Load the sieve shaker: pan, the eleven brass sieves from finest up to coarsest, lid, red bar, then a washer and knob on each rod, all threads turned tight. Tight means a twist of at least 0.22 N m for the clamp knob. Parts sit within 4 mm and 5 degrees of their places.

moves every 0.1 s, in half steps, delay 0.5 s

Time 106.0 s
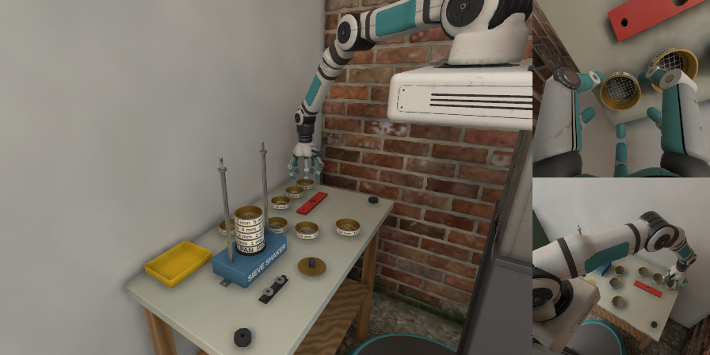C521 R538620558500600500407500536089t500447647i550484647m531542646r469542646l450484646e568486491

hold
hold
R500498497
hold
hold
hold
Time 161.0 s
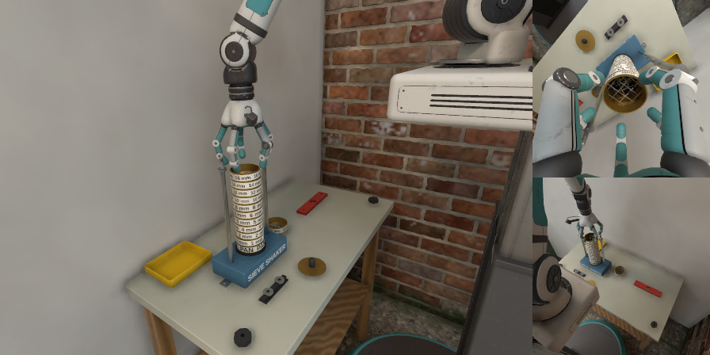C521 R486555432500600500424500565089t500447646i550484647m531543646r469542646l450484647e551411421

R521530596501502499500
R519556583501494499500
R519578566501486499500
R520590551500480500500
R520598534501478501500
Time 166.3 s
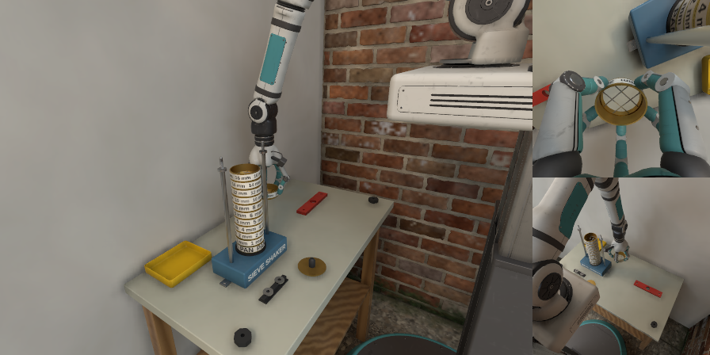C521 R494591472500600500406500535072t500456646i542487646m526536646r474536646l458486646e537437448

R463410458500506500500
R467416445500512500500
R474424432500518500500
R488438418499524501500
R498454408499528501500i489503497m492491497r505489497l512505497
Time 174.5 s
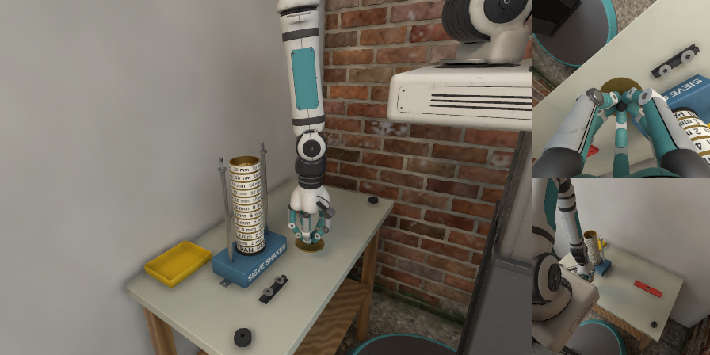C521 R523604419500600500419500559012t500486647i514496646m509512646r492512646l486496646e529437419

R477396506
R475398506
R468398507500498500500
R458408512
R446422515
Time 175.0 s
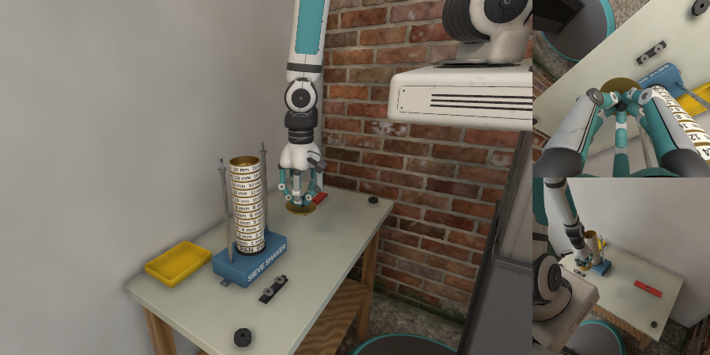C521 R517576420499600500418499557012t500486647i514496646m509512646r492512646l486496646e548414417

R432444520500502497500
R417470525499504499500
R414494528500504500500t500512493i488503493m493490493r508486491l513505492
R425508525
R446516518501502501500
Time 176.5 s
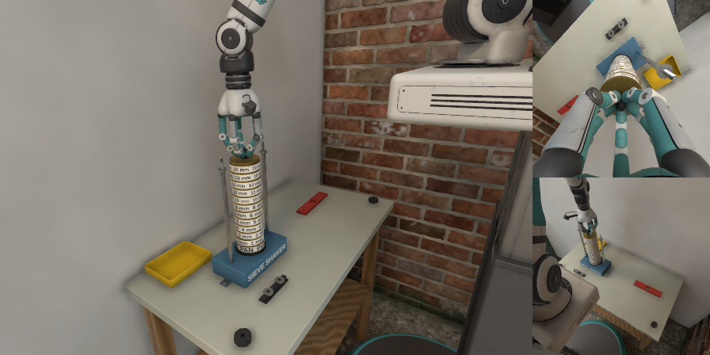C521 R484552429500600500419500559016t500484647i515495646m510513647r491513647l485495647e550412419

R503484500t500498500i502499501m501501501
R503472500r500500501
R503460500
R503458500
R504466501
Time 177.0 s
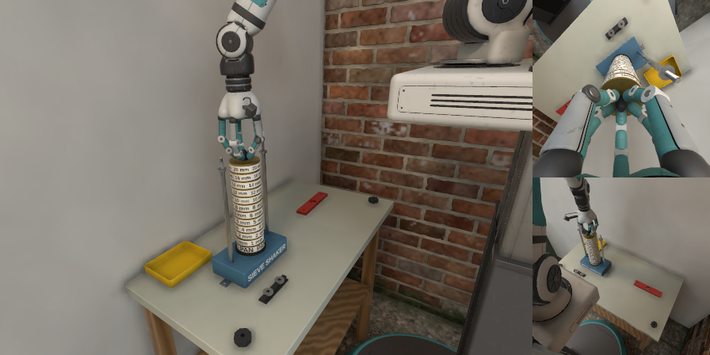C521 R484553429500600500419500558025t500479646i519494646m512517646r488516646l481494646e550412419

R504478501
R503488500
hold
hold
hold
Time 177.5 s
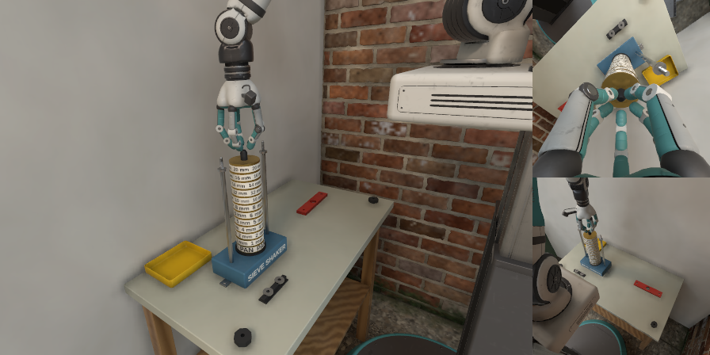C521 R484545429500600501418500558027t500478646i521493647m513517647r487517647l480494647e555408418

Rt500497502i505499502m502503501r498503501l495498502
Rt500481506i526492507m511516505r488516505l474491507
Rt500461506i560481502m526536506r474536506l440480502
Rt500448502i576475488m533545501r469542502l424475488
Rt500452496i568478476m529540496r470541495l432478476
Rt500468494m519526493r481527493
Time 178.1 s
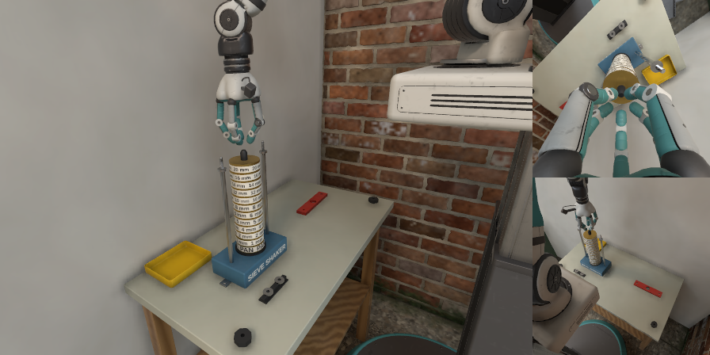C521 R484543429500600500418500558027t500478646i521493647m513517647r487517647l479493647e555408418

Rt500483495
Rt500493497i508497494l492498494
hold
R504498504t500504499m499498499r501498499
R509500508499498501500t500508500m496495500r504494500
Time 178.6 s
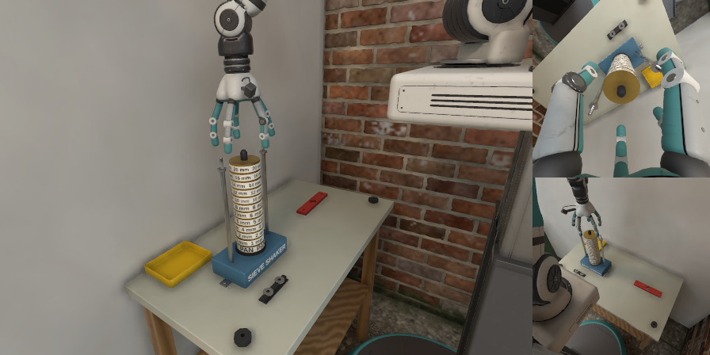C521 R484543429500600500418500558142t500420651i600467639m547564651r454563651l400467639e555408418

R519506521499494501500t500511500m494493500r505492500
R531516536500490500500t500511500m494492500r506492500
R544528555500488500500t500509500m494491500r506492500
R554538567500484500500t500507500m494491500r506491500
R560544576500482500500t500505500m494491500r506491500
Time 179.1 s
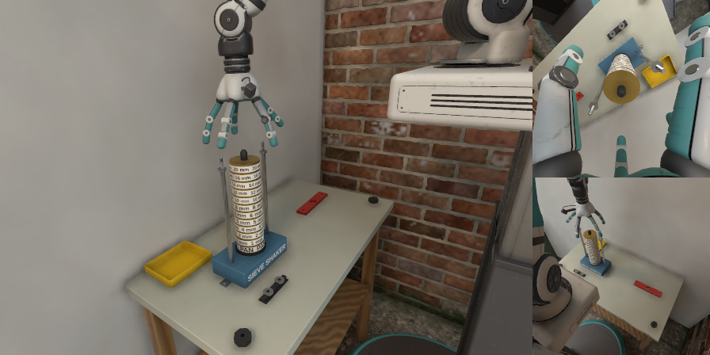C521 R484543430500600500418500558158t500412647i613463629m552571647r449571647l387464629e556408419

R560548576500484500500t500505500m493491500r506491500
R559552574501486501500t500506500m493491500r507491500
R554556573503490500500t500507500m493491500r507491500
R552558573501494499500t500508500m493491500r507491500
R550562572t500508500m493491500r507491500
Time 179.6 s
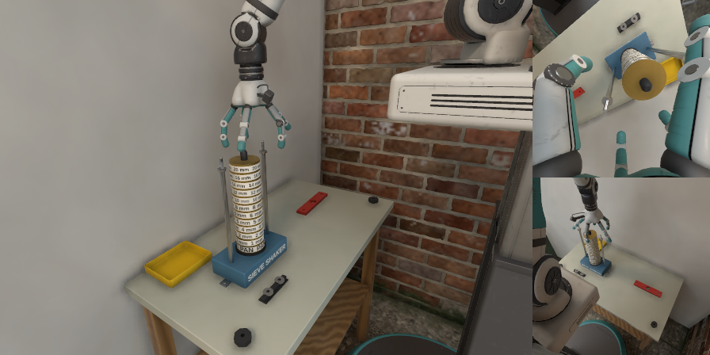C521 R494550443500600500412500548128t500427647i613463629m542558647r458558647l387464629e556409426

R547566572501502501500t500508500m493491500r507491500
R546566570501504501500t500508500m493490500r507490500
R546566570501506501500t500508500m493490500r507490500
R545568572500506500500t500510500m496494500r506491500
R543568570501508499500t500511500m497495500r503495500
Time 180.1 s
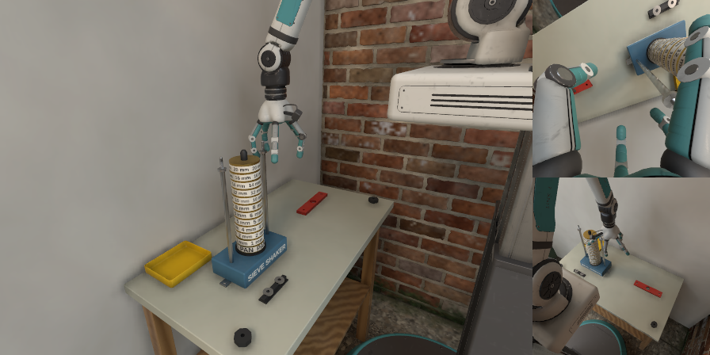C521 R508565462501600500408501539100t500437647i613463629m532545647r467545647l387464629e553416440

R543568570503508500500t500511500m498497500r502497500
R543568570501508501500t500511500
R543568570500508500500t500502499m498497499r502497499l501500501
R542568569501510499500t500505498i497501503m496495498r504495498l503501503
R542570569503510500500t500503500i500501500m500499500r501500500l500499500
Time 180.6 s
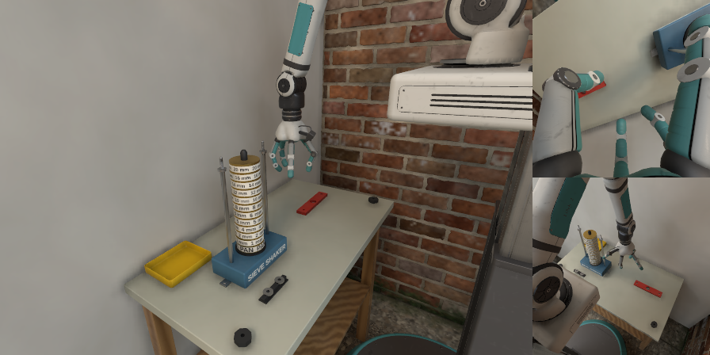C521 R520584482500600499410500543070t500450647i613463629m524533647r477532647l387464629e551429458

R540570567501508501500t500504500i499500501m499498500r501499500l500499500
R539568566501508501500t500507499i496501503m497496499r502497499l502500501
R536560558501508501500t500501500i501499499m501502500r499502500l499500499
R530552546501506499500t500499501
R520538531501504499500t500497501
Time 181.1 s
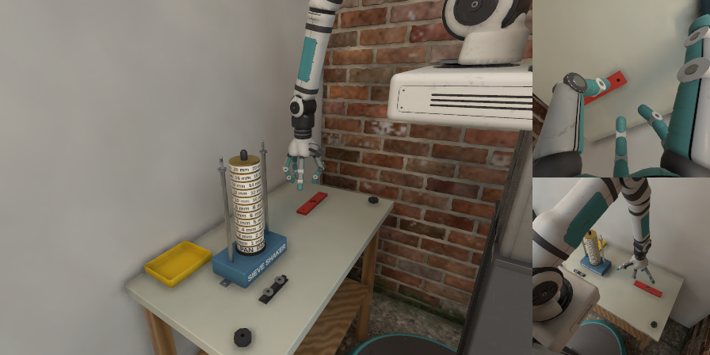C521 R531603500501600500414501550055t500461646i612463630m520528646r480527646l388464630e554447475

R510526515i501500499
R504514504
hold
hold
hold
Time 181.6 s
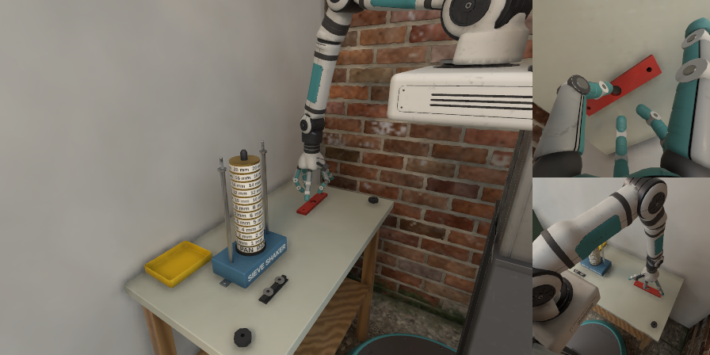C521 R540620516500600500417501556054t500464646i612463630m521528646r480529646l388463630e559463485

hold
hold
R499500499
R497500497
R500498497
hold
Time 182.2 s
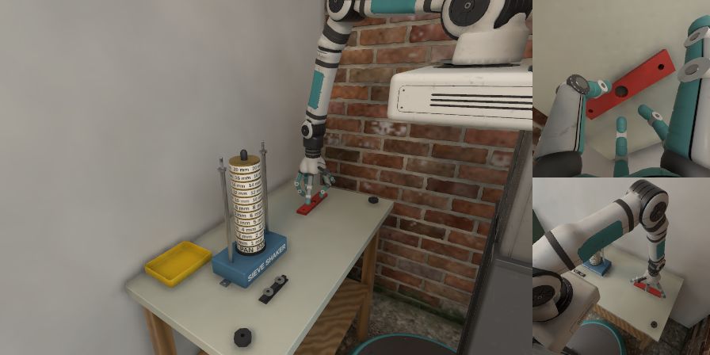C521 R540622517500600500417500556057t500463647i612463629m521529646r479530646l387463629e560465485

hold
R501508499
R501520499500502500500
R501532499
R501534499t500502500m499499500r500499500
R501528499t500505500m497497500r502496500
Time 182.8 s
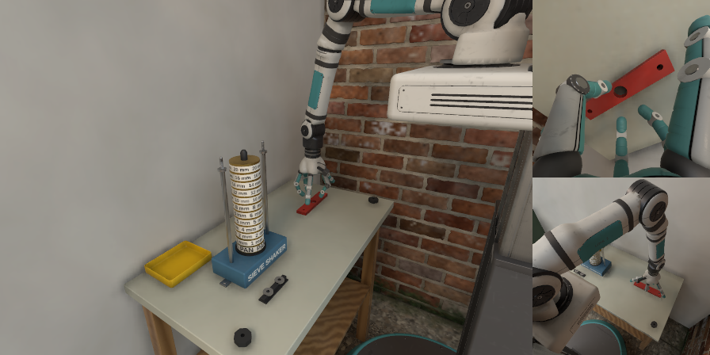C521 R540622517500600500417500556057t500463647i612463629m521529646r479530646l387463629e559465485

R501518499t500508500m495494500r504493500
R501508499t500510500m494492500r506491500
Rt500510500m494491500r507491500
Rt500505497i499500501m498497498r502497498l501501501
Rt500513493i495502505m495492495r505492495l505502504
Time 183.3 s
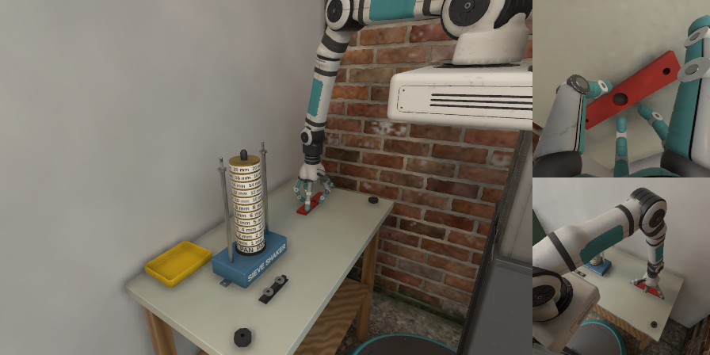C521 R540630517501600500418501557054t500465647i612463629m521529646r479529646l387463629e559472486

Rt500520488i494502505m491486491r509486491l506502505
R500496500i494502505r509485491l506502505
R500482500t500520489i494502505m491485492r509484491l506502505
R501466499t500520490i494502505r508484492l506502505
R501458499i494502505m493484493l506502504
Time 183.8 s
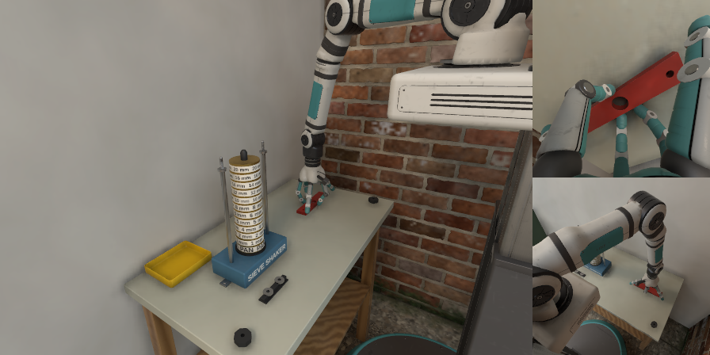C521 R540631517501600500418500557041t500472646i612464630m516524646r484524646l389464631e559473486

R500456500i494502504r507484493l506502504
R501470499i497501502l507502504
Rl507502504
Ri497501502r506484492l507502504
Rm494484492l507502504
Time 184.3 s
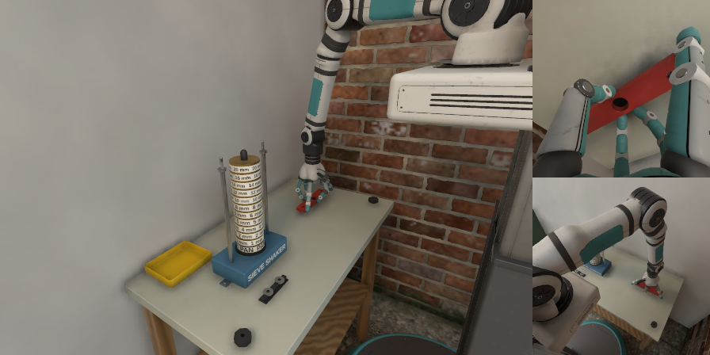C521 R540626517500600500418500557038t500473646i602467638m514523645r485523645l398467638e559468486

R501496499
R501486499
R500476494
R494460480500498500500t500521489r505483492
R487444462
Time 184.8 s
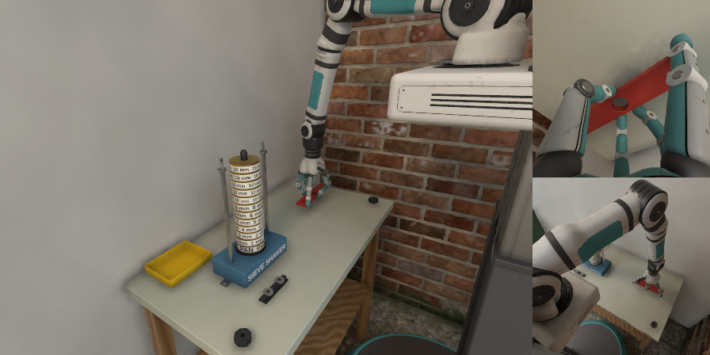C521 R540623517500600500418500557038t500473646i597468642m515523646r485523646l407470643e559465485

R481428448500496500500
R478420437500494500500
R477418432500494500500
R478418431499496501500m495484492r504483492
R478418431499496501500
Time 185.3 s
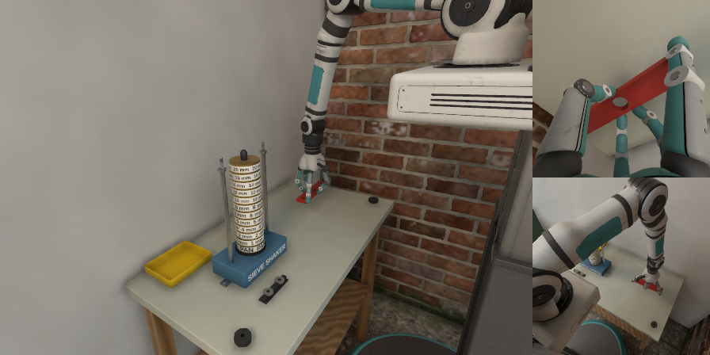C521 R538615513500600500417500556038t500472646i596469642m515522646r485523646l410470645e558457482

R477416432500494500500
R477416432499494499500
R477418432
R475420431499496501500m496484492r503482492
R475418431499494501500
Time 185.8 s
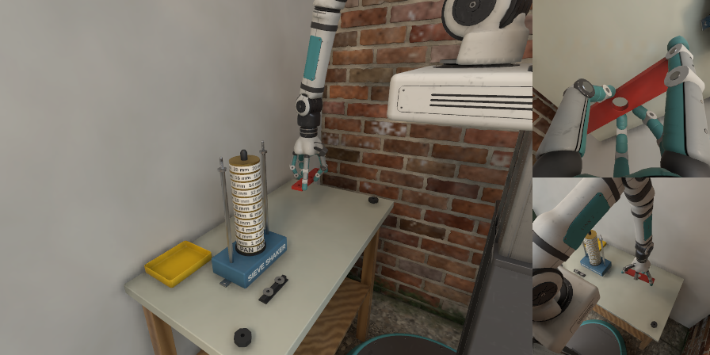C521 R532594495500600501415499552038t500472646i596469642m515522645r485522646l410470645e555435469

R474418432
R474420432499496499500
R471422432
R468422432
R463424432m497484493r502482492
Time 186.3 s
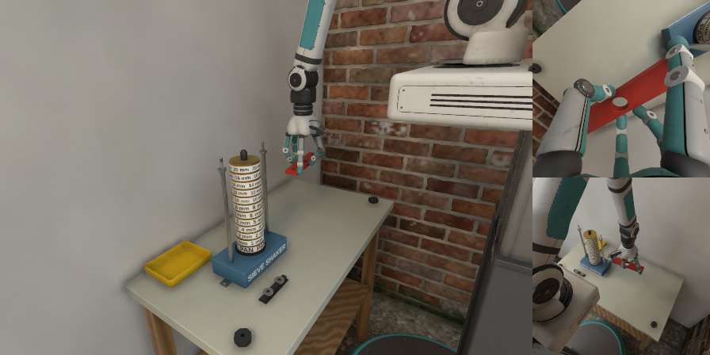C521 R525572477500600501412499548038t500472646i596469642m515522645r485522646l410470645e558417450

R458430431
R448438430499502501500
R438448431499504501500
R429462433499508501500
R423476436500510500500
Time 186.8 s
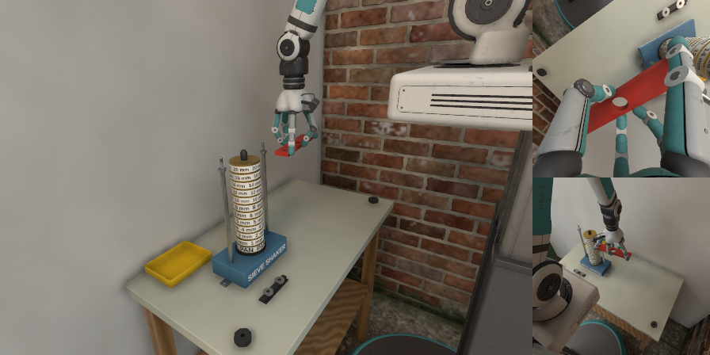C521 R516552458500600501412500547038t500472646i596469642m515522645r485522645l410470645e566404432

R419490440500512500500
R423502447499512501500
R437508458499510501500
R454512469499508501500m498484494r501482493
R476514485
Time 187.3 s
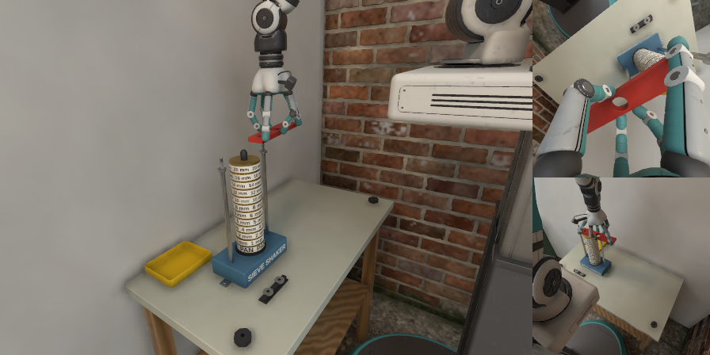C521 R499540440500600501414500551038t500472646i596469642m515522645r484522645l410470645e565402422

R493512496499502501500
R503506500
hold
hold
hold
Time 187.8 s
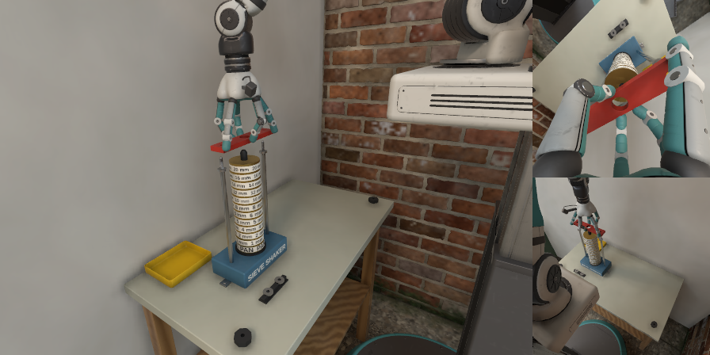C521 R483543430501600501419500558038t500472646i596469642m515522645r484522646l410470645e554408419

hold
hold
R504496501
hold
R504496501m499484494r500481493
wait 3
R501500501
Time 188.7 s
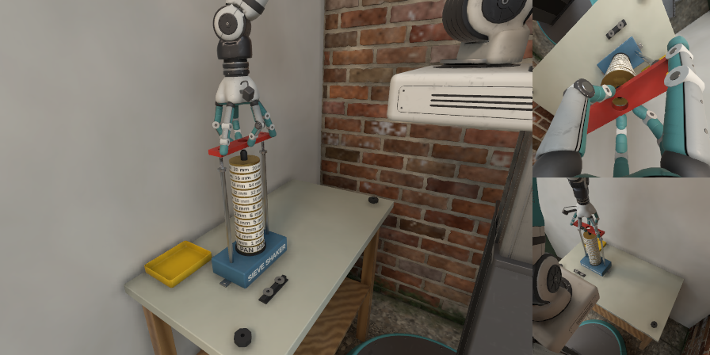C521 R483544430500600500419500558038t500472646i596469642m515522646r484522646l410470645e554409419

R501502501
R503504500
R503506500
R504508501
R504506501
R503506500
R503508500
R503508500
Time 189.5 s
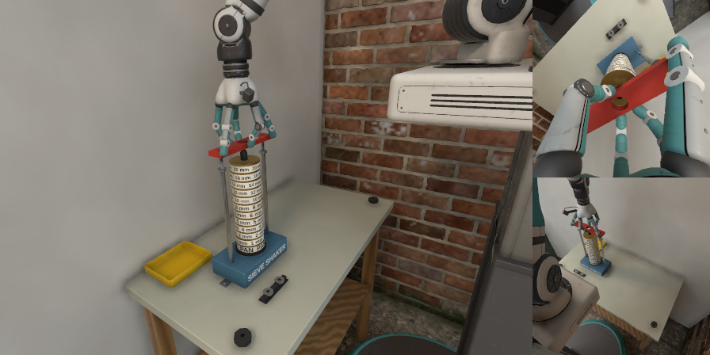C521 R483546430500600500419500558038t500472646i596469642m516522646r484522646l410470645e553410419

R503508500
R503508500m500484494r499481493
R504508501
R504508501
R503508500
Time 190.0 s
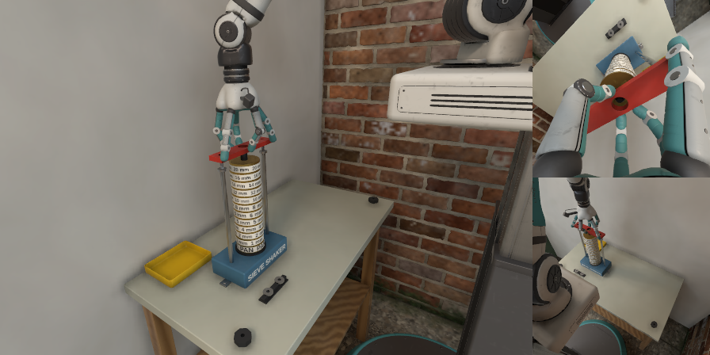C521 R483549430500600500419500558039t500472646i596469642m516522646r484522646l410470645e551411419

R503508500
R503506500
hold
R503498500
hold
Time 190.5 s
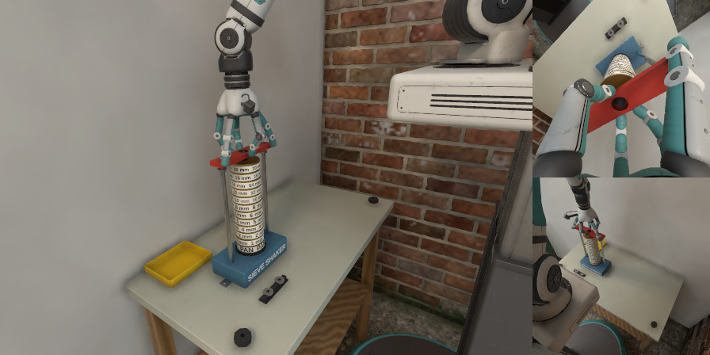C521 R483552430500600500419500558039t500472646i596469642m516522646r484522646l410470645e549412420

hold
R504500501t500511495m499493498r502492497
Rt500501500m500499500r500499500l500501500
R503500500500498500500t500499500m501500500r499500500l500499500
R503500500m501500500r499500500l500499500
R503500500500496500500t500500499m501500500r498500500l500501500
Rt500499500m501501500r498501500l500501500
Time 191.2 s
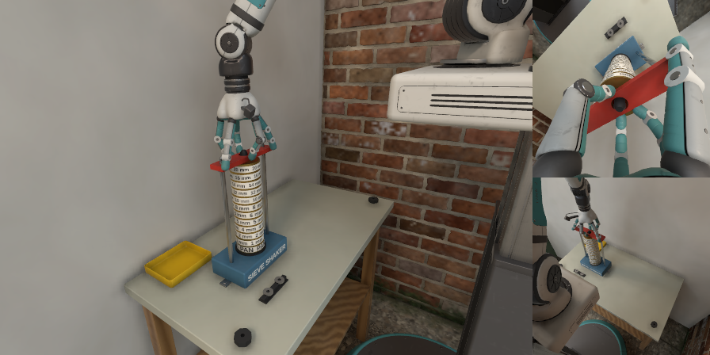C521 R483553430500600500419500558039t500472646i596469642m516522646r484522646l410470645e549413420

Rt500496500i501500499m504504500r496504500l499501499
R504496501500498500500t500494500i509497494m505505500r495505500l494500497
R503484503i513496491r497504500l482496489
R504470499t500498500i513496490l484497490
R518462490499502501500i509497492l484496488
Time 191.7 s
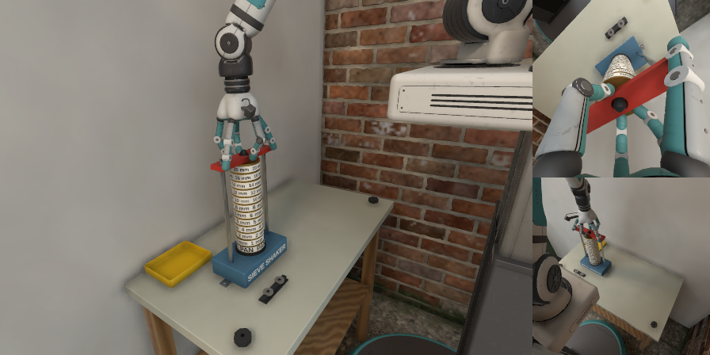C521 R483554430500600500418500557043t500470646i596469642m516524646r483524646l410469645e548413420

R535462478500506500500t500501500i506498494m499499500r501499500l490497491
R555478461500512500500t500505500m497496500r503496500l493497494
R567502446500516500500m495493500
R567534437500514500500t500504500m498497500r503496500
R559562437500510500500t500505500m497496500r503496500l501500501
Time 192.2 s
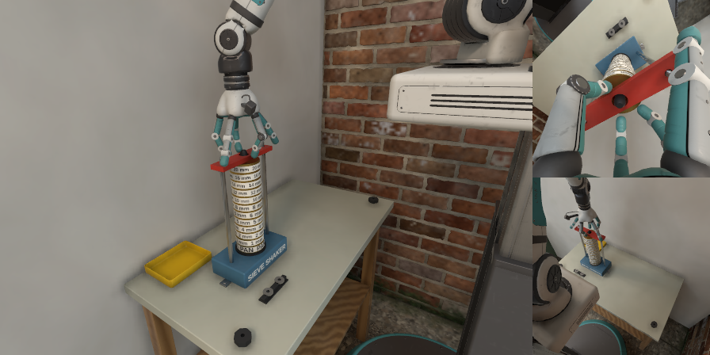C521 R483550429500600500417500556055t500464646i608465634m521529646r479529646l395466636e552410419

R542584443500506500500m498497500r503496500
R525596452t500501500m500499500r500499500
R509602459t500506498i499500502m497495498r503496498l502501501
R501606465499496501500t500501500i501500500m499499500r501499500l500501500
R495606468499494501500t500503499i499500501m498498499r502498499l500501500
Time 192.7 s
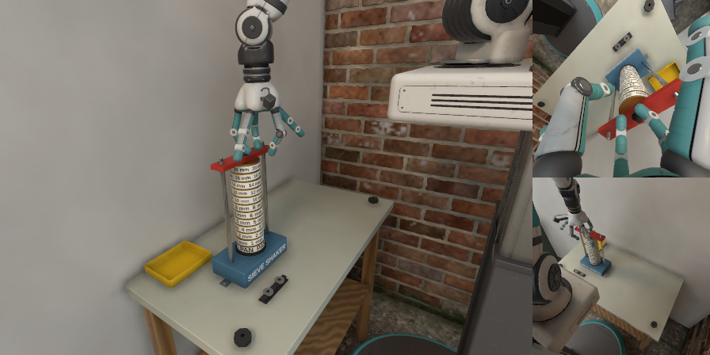C521 R498551417500600500424500565044t500469646i612463629m517524646r482525646l386463628e557406413

R493606470499492501500t500507497i495502504m496495498r504494498l504501503
R490608473500492500500t500499501i499500500m500501501r500500501l499499499
R488608475500494500500t500501500i502499498m499499500r501499500l500499500
R486606475499496501500t500495503i503499497m502503502r498503502l497499498
R486604478499496501500t500498501
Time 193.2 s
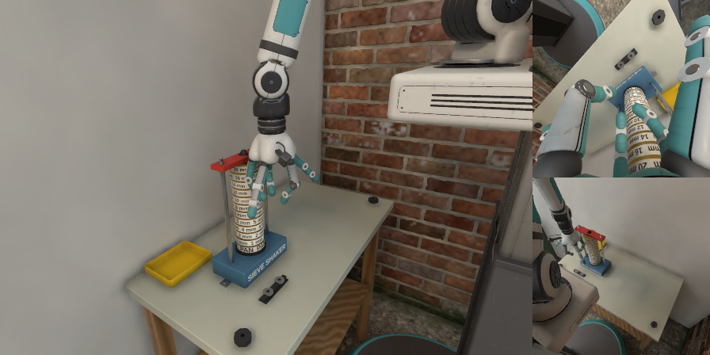C521 R502578405500600501424500565035t500475646i613463629m515520646r485521646l388464630e538423406

R488592480t500498501i504499496
R491576483500498503500i507498493
R496552490500498503500
R500532497
R500512500i504499496
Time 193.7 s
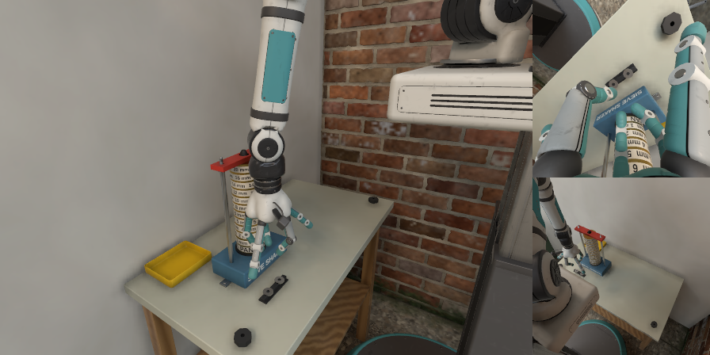C521 R498608397501600500421500561032t500475646i608465634m514520646r486519646l387463629e523449400

hold
hold
hold
R503506500
R503514500
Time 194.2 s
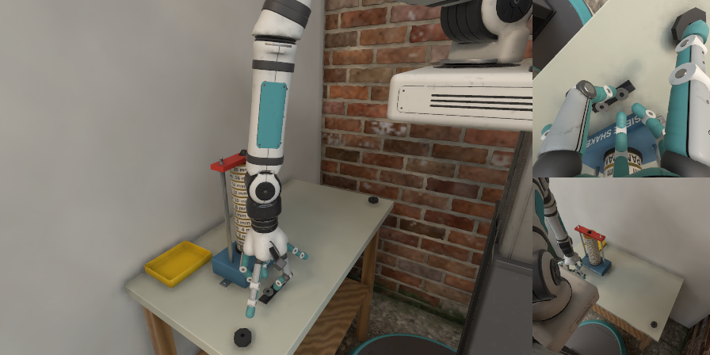C521 R496624394500600500420500559035t500474647i610464632m515521647r485521647l388463630e519462398

R503522500
R500524500t500502500m499498500r501498500
R503522500t500505500m497496500r503496500
R501512501t500505500
R503504500t500505500m497495500r503495500
R503500500t500502499i503499497m499498499r502498499
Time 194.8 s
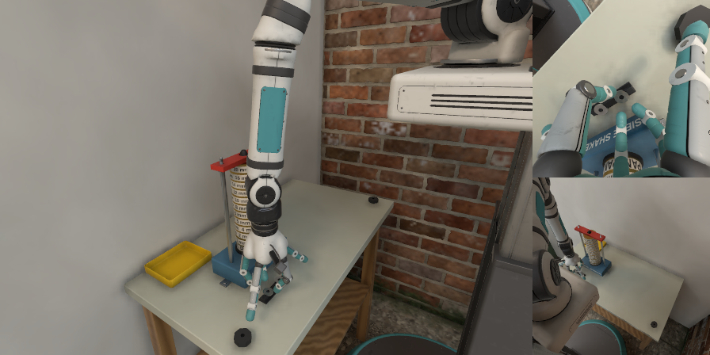C521 R496626394500600500420500560035t500474647i609465632m515521647r485521647l388463630e519465398

Rt500504498i501499499m498497498r502497498l502501502
Ri499500500m498497498r502497498l504501503
Ri499500501l504501504
R501496501t500503499
R501482501i500500499l501500501
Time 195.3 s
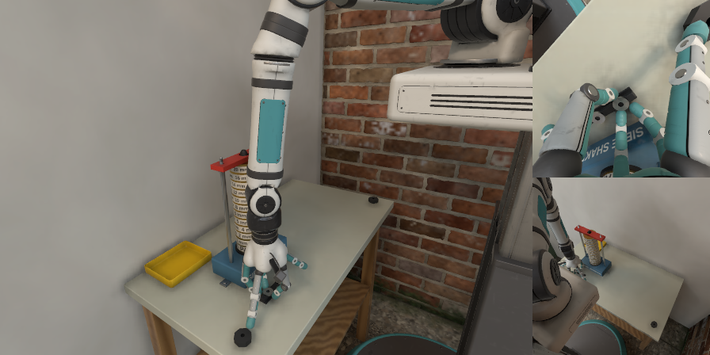C521 R496630394500600500420500560024t500480647i609465632m512517647r488516647l388463630e518468398

R503468500
R503460500i499500500
R503460500i496501503m499498500
R501472501
hold
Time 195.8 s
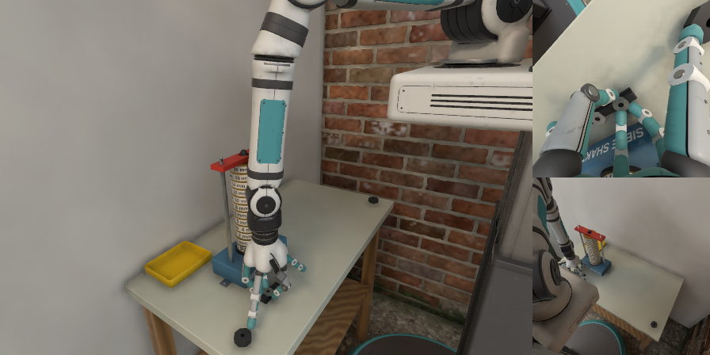C521 R496630394500600500420500560022t500480646i607465635m511515646r489516646l393465634e518467398

hold
hold
hold
R503484500
R501466501
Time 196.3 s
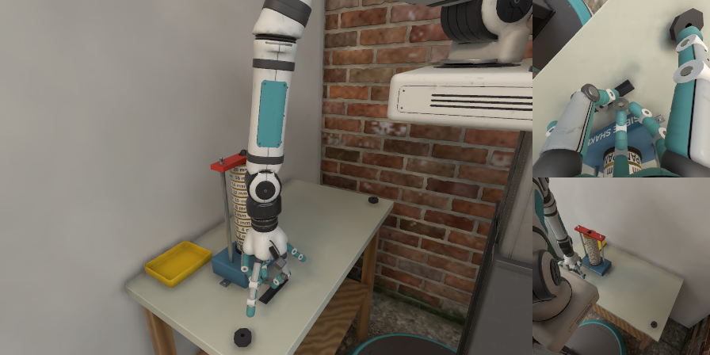C521 R496622394500600500420500560022t500481646i603466637m511515647r489516646l393465635e520460398

R499440501
R497416506
R494396506
R493388507m498498498r500498500
R493386507
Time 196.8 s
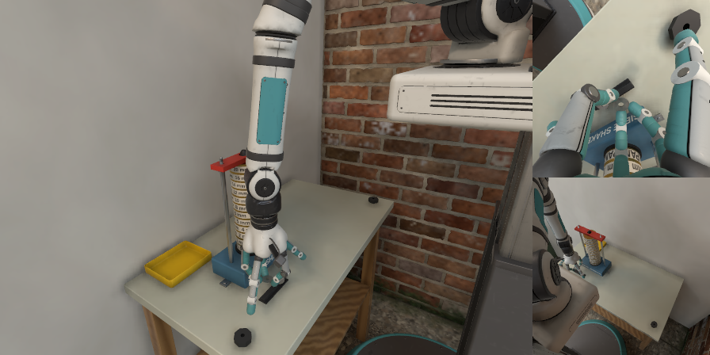C521 R495619394500600500420500560022t500480646i602467638m511515647r489516646l393465635e521457398

R494388509
R493388510
R490386510
R486386511
R483390514
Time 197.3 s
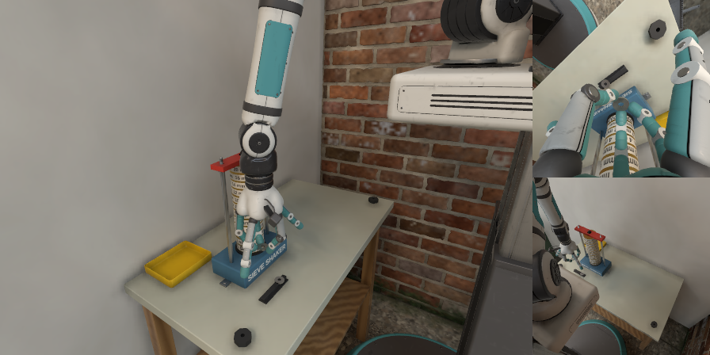C521 R493592396499600500420499559022t500481646i602467638m511515646r488516647l393465635e530434401

R475394523
R464400531m500498500r502498499
R450418543
R440440550
R441470549
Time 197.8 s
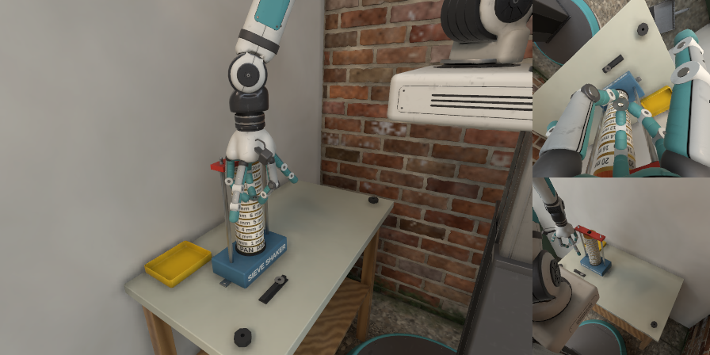C521 R490562399500600500420500559022t500481646i602467638m511515646r488516647l393465635e546415405

R452494540
R473510524m498497498r501497499
R489514509500498500500
hold
R503502500
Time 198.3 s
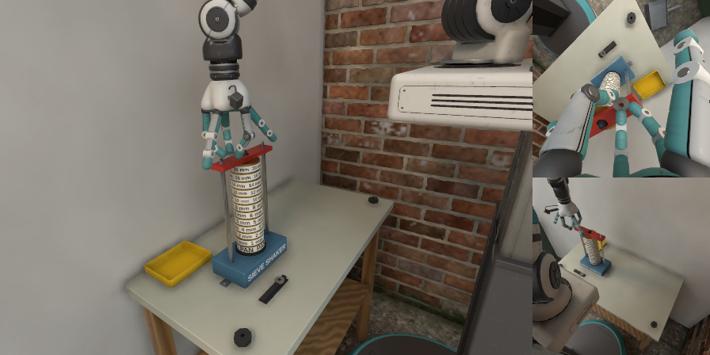C521 R476544410500600500420500559022t500481646i602467638m511515647r489516647l393465635e550411410

hold
hold
hold
R503502503t500502499m499499499r501498499
R503508503t500501500m500499500r500499500
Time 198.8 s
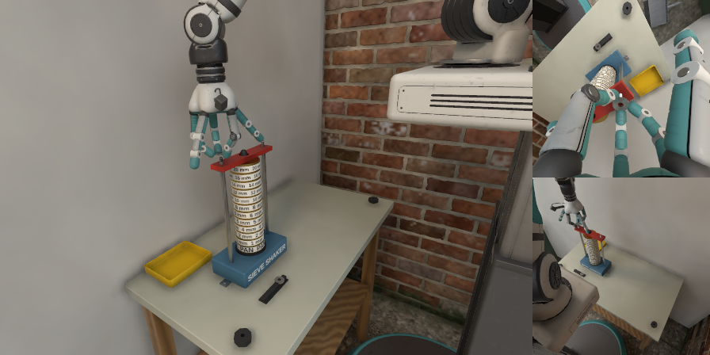C521 R472546413501600500419500559022t500480646i602467638m511515646r488515647l393465635e547414412

R504514501t500499500m501500500r500501500
R503514500m501501500
R503510500t500499500r499501500
Rt500499500m501501500r499501500
Rt500497500m502503500r498503500
Rt500496500i503499497m503504500r497505500l498499498
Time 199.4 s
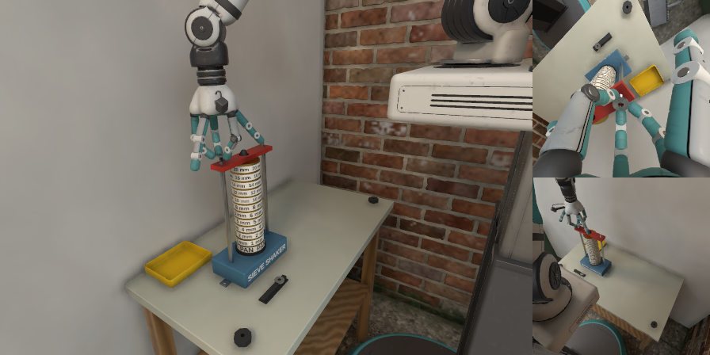C521 R472548413501600500419500559023t500480647i602467638m511515646r488516647l393465635e546415412

Rt500496500i507498495l496499496
Ri509497493m502503501l496499496
R503496500t500499500i507498494r499501500
R503486500t500496500i504499497m502504501r498503500
R501472499t500494500i503499497m504506500r496505500
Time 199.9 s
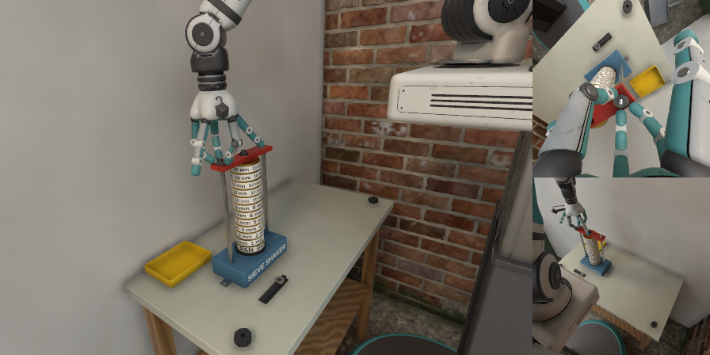C521 R472550413501600500419500559030t500476647i602466638m513518646r486518647l393465635e545416412

R498466487500496500500
R494472469500488500500
R491498441500480500500
R492526419500474500500
R501554414500470500500
